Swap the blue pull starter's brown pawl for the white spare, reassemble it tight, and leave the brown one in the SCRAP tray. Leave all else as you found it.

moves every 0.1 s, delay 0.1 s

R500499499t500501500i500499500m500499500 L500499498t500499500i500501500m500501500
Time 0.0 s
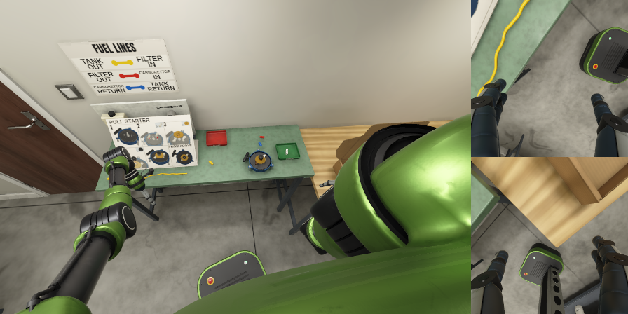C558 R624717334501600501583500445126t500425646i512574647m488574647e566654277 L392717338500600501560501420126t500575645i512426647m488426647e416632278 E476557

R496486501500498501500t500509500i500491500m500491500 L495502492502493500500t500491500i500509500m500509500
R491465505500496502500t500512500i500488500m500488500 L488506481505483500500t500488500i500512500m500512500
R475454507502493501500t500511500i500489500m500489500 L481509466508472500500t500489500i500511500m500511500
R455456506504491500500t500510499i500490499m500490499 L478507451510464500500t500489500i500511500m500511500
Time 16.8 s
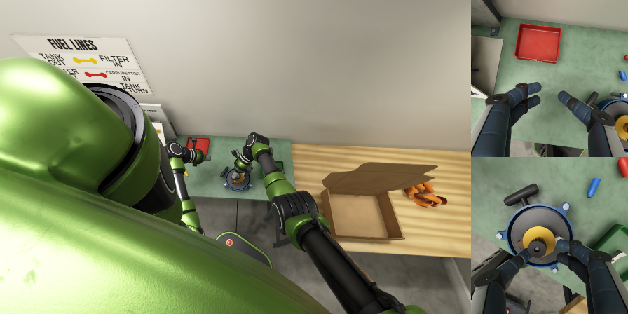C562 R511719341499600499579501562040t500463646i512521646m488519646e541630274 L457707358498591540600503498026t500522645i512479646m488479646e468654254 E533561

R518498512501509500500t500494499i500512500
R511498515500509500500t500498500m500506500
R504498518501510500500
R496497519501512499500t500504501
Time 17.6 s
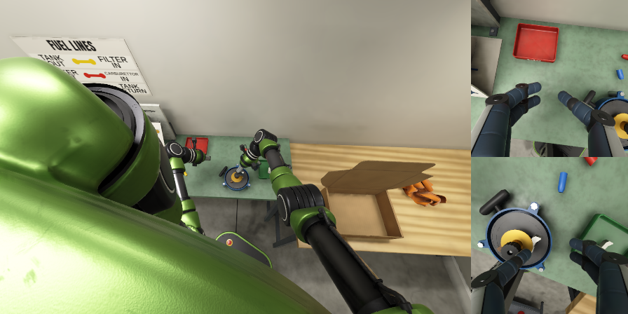C562 R514718349499600500588500547057t500465645i512539646m488539646e540625281 L455706359498591541600504498026t500522645i512479646m488479646e465654255 E533561

R479502485500509499500t500488501
R488501475501509499500t500488501
R497498473501509500500t500493500
R505498475501509500500t500501500
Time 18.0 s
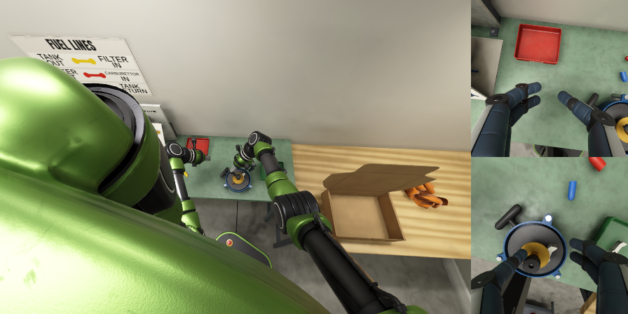C562 R509719345500600500593500538067t500455646i512539646m488539646e541631272 L456707357498592540600503498026t500522645i512479646m488479646e468654252 E533561

R511499479500509500500t500506500
R515500485500509500500t500507500
R518500490500508500500
R519499497500508500500t500505500
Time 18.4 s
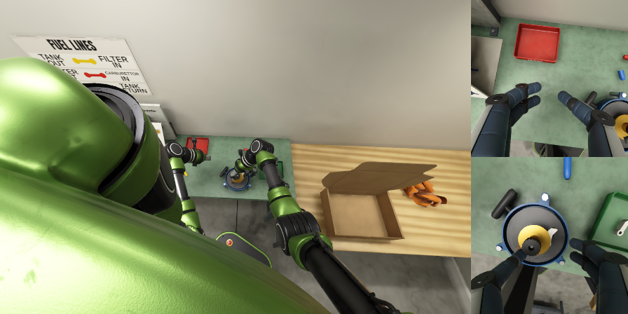C562 R511719339500600500596500528066t500456646i512539646m488539646e542640262 L456707358498591540600503498026t500522645i512479646m488479646e467654254 E533561

R520498503500508500500
R517498510500509500500t500507500
R512498515501509500500
R503498519501509500500
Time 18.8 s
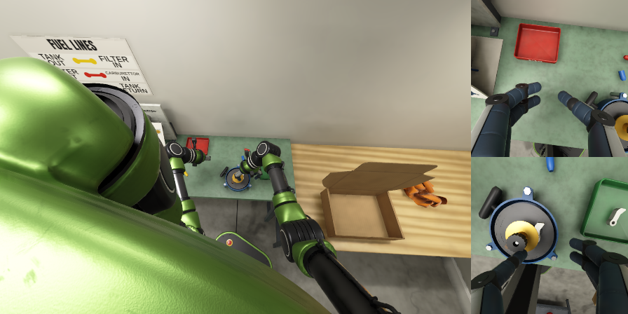C562 R517719339500600500598500520064t500458646i512539646m488539646e546642260 L456707358498591540600503498026t500522645i512479646m488479646e467654254 E533561

R495498520501510500500
R487500514500509500500
R482500507500509500500t500497500
R480500498500508500500t500495500
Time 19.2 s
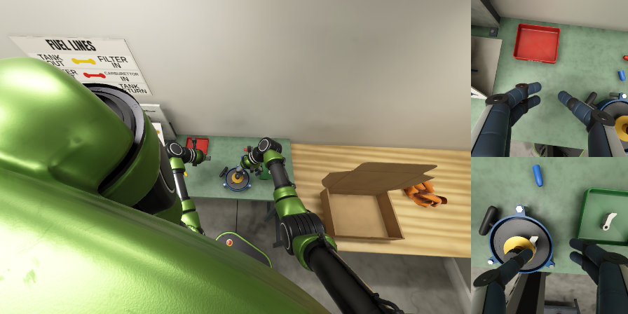C562 R516719344500600500600500509055t500466645i512539646m488539646e544639263 L456707358498592540600503498026t500522645i512479646m488479646e467654253 E533561

R480500490500508500500t500493500
R482500482500508500500t500490500
R486501476500508500500t500489500
R493501470499507500500t500490500
